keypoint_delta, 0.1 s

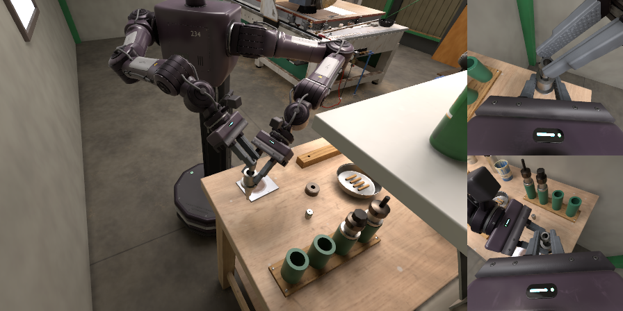R 58 440 463, 66 66 -36, -48 0 -88, 20. L 63 504 464, -60 60 -53, -66 0 75, 35. Camera 1542, 2 68 73, 100 -2 0

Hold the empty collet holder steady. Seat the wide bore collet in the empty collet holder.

R501500501495500489506500510 L501500501514498484487498514
